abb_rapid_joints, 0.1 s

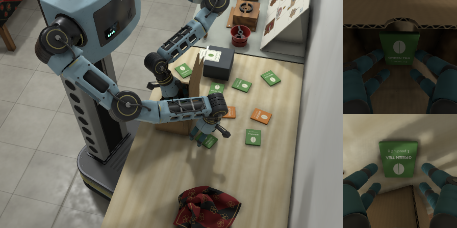R joints 55 3 -77 53 67 -84 145, 460 -10 30, -22 3 -97, -13 -99 0, 68, tips 19 -42 131, 19 42 131, -19 42 131, -19 -42 131. L joints 70 17 -115 117 40 -88 40, 331 41 70, 36 12 -92, -31 95 0, 47, tips 18 30 130, 19 -32 131, -19 -25 130, -19 25 130. Torso joints 771. Base. Camera 865 -760 1311, -35 48 -80, 84 55 -4
T_ROB_R: MoveAbsJ [55.1,3.4,-76.7,53.2,66.6,-84.5,145.0], vmax, fine, tool0;
T_ROB_R: g_MoveTo 67.6;
T_ROB_R: Set_thumb [18.6,-42.0,131.0];
T_ROB_R: Set_index [18.6,41.8,131.3];
T_ROB_R: Set_middle [-18.6,42.0,130.9];
T_ROB_R: Set_ring [-18.6,-41.7,131.3];
T_ROB_L: MoveAbsJ [69.8,17.4,-114.6,117.0,39.9,-87.9,39.9], vmax, fine, tool0;
T_ROB_L: g_MoveTo 46.6;
T_ROB_L: Set_thumb [18.4,30.4,130.3];
T_ROB_L: Set_index [18.6,-32.4,130.9];
T_ROB_L: Set_middle [-18.6,-25.3,129.8];
T_ROB_L: Set_ring [-18.6,25.2,129.8];
Set_torso [771.0];
Set_base [0.0,0.0,0.0];

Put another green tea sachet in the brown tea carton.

T_ROB_R: MoveAbsJ [54.1,2.6,-77.0,51.3,66.0,-82.8,144.2], vmax, fine, tool0;
T_ROB_R: g_MoveTo 68.2;
T_ROB_R: Set_thumb [18.6,-42.5,131.1];
T_ROB_R: Set_middle [-18.6,42.0,130.4];
T_ROB_L: MoveAbsJ [66.7,15.9,-118.1,111.6,36.0,-83.5,40.6], vmax, fine, tool0;
T_ROB_L: g_MoveTo 31.8;
T_ROB_L: Set_thumb [18.3,27.1,129.8];
T_ROB_L: Set_index [18.6,-26.7,130.2];
T_ROB_L: Set_middle [-18.6,-25.1,129.7];
T_ROB_L: Set_ring [-18.6,25.1,129.7];
